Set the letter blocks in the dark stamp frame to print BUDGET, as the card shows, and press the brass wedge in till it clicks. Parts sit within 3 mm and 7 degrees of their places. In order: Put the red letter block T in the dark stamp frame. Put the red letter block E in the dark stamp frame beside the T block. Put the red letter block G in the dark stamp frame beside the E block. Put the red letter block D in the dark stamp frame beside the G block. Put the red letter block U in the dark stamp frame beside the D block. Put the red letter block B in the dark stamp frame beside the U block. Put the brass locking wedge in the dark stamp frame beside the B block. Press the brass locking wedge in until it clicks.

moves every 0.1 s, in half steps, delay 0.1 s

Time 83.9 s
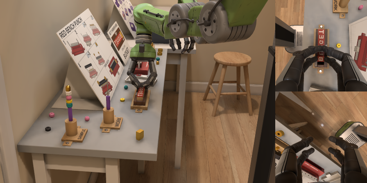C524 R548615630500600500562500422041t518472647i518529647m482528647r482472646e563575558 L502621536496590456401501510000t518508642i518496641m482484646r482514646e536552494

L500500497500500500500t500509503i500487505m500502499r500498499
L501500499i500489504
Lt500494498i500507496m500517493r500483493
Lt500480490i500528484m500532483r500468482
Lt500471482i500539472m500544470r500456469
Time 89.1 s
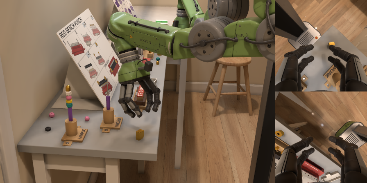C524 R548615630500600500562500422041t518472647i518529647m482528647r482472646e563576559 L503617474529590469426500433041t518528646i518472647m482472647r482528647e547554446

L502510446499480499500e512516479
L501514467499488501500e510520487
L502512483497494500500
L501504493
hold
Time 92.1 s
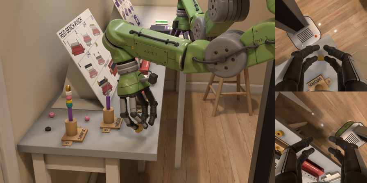C524 R548615630500600500562500422041t518472647i518529647m482528647r482472646e563575558 L503617467522595479434499425012t518514646i518486646m482483647r482517647e555560439

L480472578504530510500i500501500m500505499
L476478597497536506500t500499500i500501500r500495499
L475482607493538502500m500506499
L482484608489538500500r500494498
L491484611486538500500
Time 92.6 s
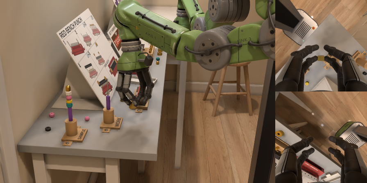C524 R548615630500600500562500422041t518472647i518529647m482528647r482472646e563575558 L497611492509596474414494449011t518514646i518486647m482484647r482517648e543556455

Re500502500 L502488610484538499500m500506498r500493498e464460598
L511488610484540502500m500507498r500493498e475462601
L522492610485540505500
L529496608485538505500m500508497r500492497
L532498600485534505500
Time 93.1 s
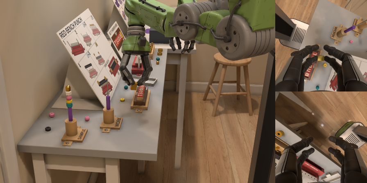C524 R548615630500600500562500422041t518472647i518529647m482528647r482472646e563575558 L498608522495590457402487485011t518514646i518486647m482484648r482516647e537546484

L530504587485530505500
L524516567490524504500m500509497r500491497e513498570
Re501492501 L518526545497518503500
L510534521500510503500m500509496
L504532504503506503500m500510496r500490496
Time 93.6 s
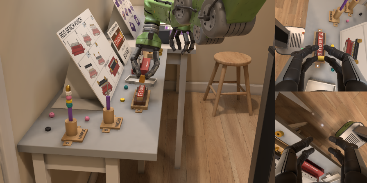C524 R548615631500600500562500422041t518472647i518529647m482528647r482472646e563574558 L504612541482584449402484509011t518514646i518486647m482484647r482516647e540544501

L501524496503502500500
L501508496m500510496
hold
Lm500511496r500489496
hold
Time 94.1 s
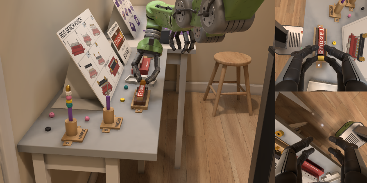C524 R548615630500600500562500422041t518472647i518529647m482528647r482472646e563574558 L504616541481585450402484510011t518514646i518486647m482484647r482516647e540547501

hold
L501502493m500512496r500488496
L501504493
L501504493m500512495
L503504494m500513495r500488495
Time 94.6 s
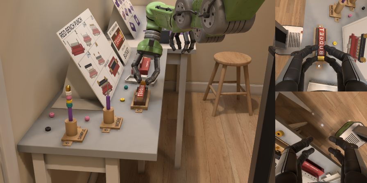C524 R548615630500600500562500422041t518472647i518529647m482528647r482472646e563574558 L504617541481585450402484510011t518514646i518486647m482484647r482516647e540548500

L506502497r500487495
L506502497503500497500
L499504496505502489500m500513495
L494508494507502484500m500514495
L491508495508500480500r500486495
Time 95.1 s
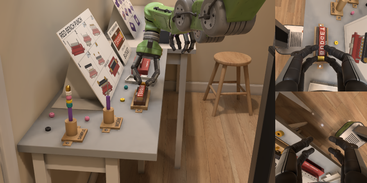C524 R548615630500600500562500422041t518472647i518529647m482528647r482472646e563574558 L504619540486587453401490510011t518514646i518486647m482484647r482516647e538549498

L494506494508500483500
L496504496505500489500r500486494
L500504497503500494500m500515494
Lr500485494
hold
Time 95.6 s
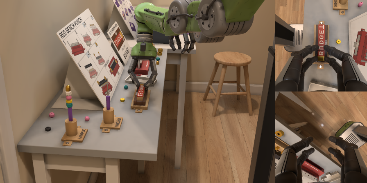C524 R548615630500600500562500422041t518472647i518529647m482528647r482472646e563574558 L503621540495590456401500510011t518514646i518486647m482484647r482515647e536550497

hold
Lt500506500i500494500m500509495r500491495
Lt500509500i500491500m500505495r500495495
Lt500508500m500504495r500497495
Lm500503497r500498497
Lm500501498r500499498
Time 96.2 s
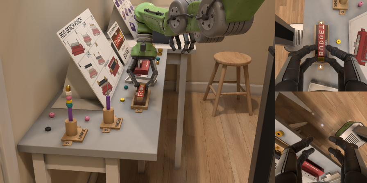C524 R548615630500600500562500422041t518472647i518529647m482528647r482472646e563574558 L503621540495590457401499510027t518522646i518479647m482484644r482516644e536550497

Li500499500m500500499r500500499
Lm500499500r500501500
Lm500498501r500501501
Lm500497502r500502502
Lm500496502r500504502
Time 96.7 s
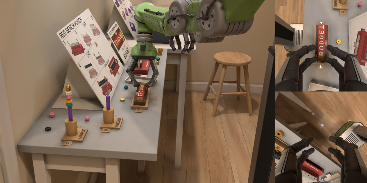C524 R548615630500600500562500422041t518472647i518529647m482528647r482472646e563574558 L503621540495590457401499510029t518523646i518477647m482482644r482518644e536550497

L503494497m500496502r500504502
L501488499
L503482500m500498501r500502501
L506478497
L513480496
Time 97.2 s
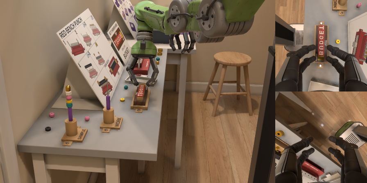C524 R548615630500600500562500422041t518472647i518529647m482528647r482472646e563574558 L503618540495590457401499510029t518523646i518477647m482478646r482522646e536548497

L518484495
L521492495
L524500495
L520504497
L511508497
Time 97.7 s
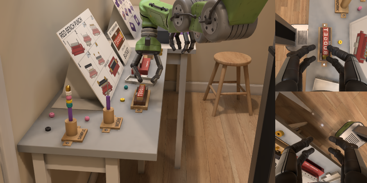C524 R548615630500600500562500422041t518472647i518529647m482528647r482472646e563574558 L508616540495590457401499510029t518523646i518477647m482477647r482523647e539549495

L506510497
L503510497
L503510497
L503514497
L503516497r500502501
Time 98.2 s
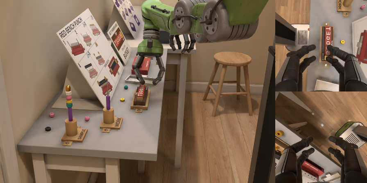C524 R548615630500600500562500422041t518472647i518529647m482528647r482472646e563574558 L508618540494590457401499510029t518523646i518477647m482477647r482521645e539550495

L504518496r500503502
L504518496r500504503
L504518496
Lr500505504
L506518497497502494500r500506504
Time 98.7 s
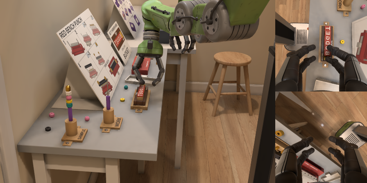C524 R548614630500600500562500422041t518472647i518529647m482528647r482472646e563574558 L508618540494590458400497509029t518523646i518477647m482477647r482520644e539551495

Lr500507505
hold
Lr500508505
Lt500501500i500498500m500498500r500510505
L504508496t500507500i500493500m500493500r500517505
L504496496t500513500i500488500m500487500r500526504
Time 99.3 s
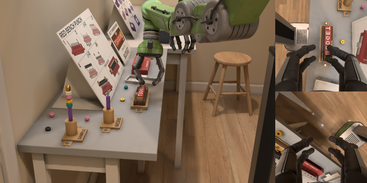C524 R548614630500600500562500422041t518472647i518529647m482528647r482472646e563575558 L508618540494590458400498509031t518523646i518476647m482477647r482521645e539550495

L504478496i500489500r500528502
L506458494r500526500
L514438491r500503498
L524430490r500492498
L524438492r500488499
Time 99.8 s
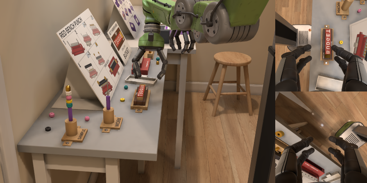C524 R548615631500600500562500422041t518472647i518529647m482528647r482472646e563574558 L511608540495590457401500510055t518536646i518465647m482465647r482546648e541543493

L521452495
L513470498
hold
hold
hold
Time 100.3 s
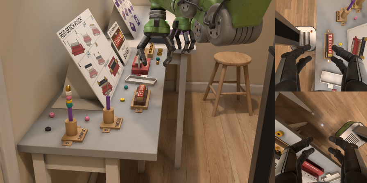C524 R548615631500600500562500422041t518472647i518529647m482528647r482472646e563574558 L514599539495590457401500510055t518536646i518465647m482464647r482537647e542538493

hold
hold
hold
hold
hold
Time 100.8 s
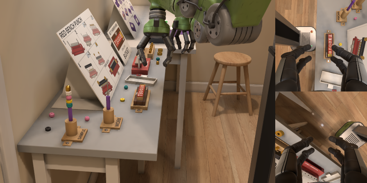C524 R548615630500600500562500422041t518472647i518529647m482528647r482472646e563574558 L514599539495590457401500510055t518536646i518465647m482464647r482536647e542538493

hold
hold
hold
hold
hold
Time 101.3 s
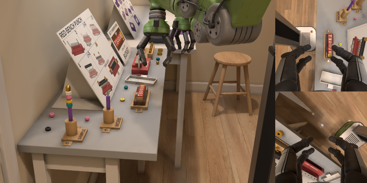C524 R548615630500600500562500422041t518472647i518529647m482528647r482472646e563574558 L514599539495590457401500510055t518536646i518465647m482464647r482536647e542538493

done
